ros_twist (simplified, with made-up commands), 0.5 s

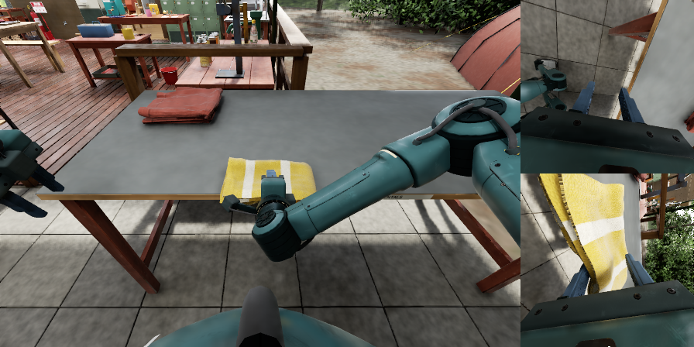R 484 -26 813, 91 0 -42, 42 1 91, 64. L 375 398 894, 18 -1 -98, 98 0 18, 44. Base. Head 0 42. Camera 113 0 1193, 74 0 -67, 0 -100 0

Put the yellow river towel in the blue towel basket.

right_twist: {linear: {x: 0.000, y: 0.000, z: 0.000}, angular: {x: 0.00, y: 0.00, z: 0.00}}
right_gripper: {position: 0.043}
left_twist: {linear: {x: 0.000, y: 0.000, z: 0.000}, angular: {x: 0.00, y: 0.00, z: 0.00}}
left_gripper: {position: 0.044}
cmd_vel: {linear: {x: 0.000, y: 0.000}, angular: {z: 0.000}}
head: {pan: 0.00, tilt: 0.00}
